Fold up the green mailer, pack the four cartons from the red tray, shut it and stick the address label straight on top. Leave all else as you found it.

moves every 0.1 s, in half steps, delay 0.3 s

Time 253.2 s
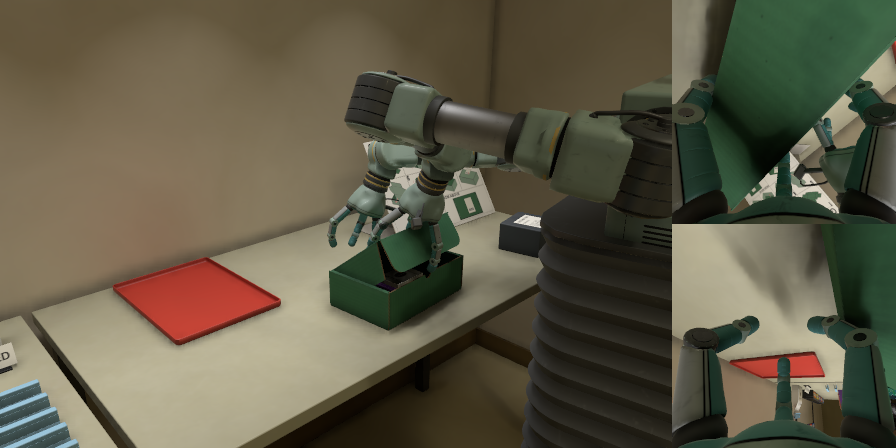C520 R506628565461592495482487402063t500460646i533519647m465520647e600572560 L535617536472592527407480470136t500575646i567461646m435463647e519533465

R503498497 L492518506483500483500i493504502
Ri504502500 L494520505485500482500t500496502m504499501
L497524503483500480500i493504502
Ri505503500 L500526500482498478500t500493502m507499501
L503528495479498478500i492504502m508499502
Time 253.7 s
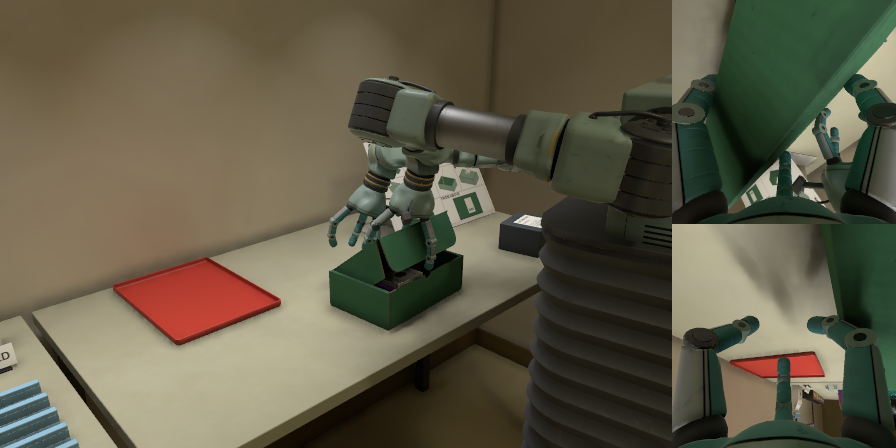C520 R506628565461592495482487402063t500460646i533519646m465520647e600572560 L533619538481597517405486473140t500579645i567461646m431463646e520536467

L506526492481500480500t500491503m509500502
L510514490486500483500t500493502
Ri505503501 L513510487490500488500t500493502i494504502
L513508487m507503503
L511508488495500494500t500492502m508503503
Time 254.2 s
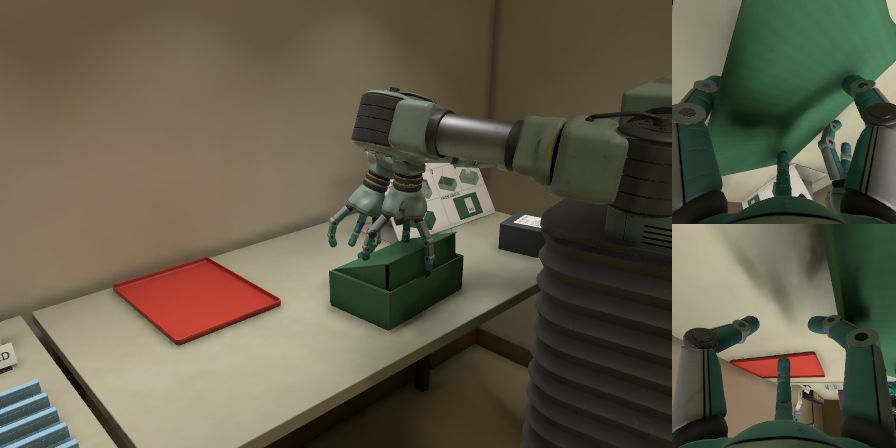C520 R506628565461592495482487402064t500460646i534520646m465520647e600571560 L533622539493600506404495473137t500576646i565462647m434460645e521540470

L508508491
Ri502501500 Lt500491502m509503503
Ri501500500
Lm510503502
R502494499t500504500i497498500m504498500
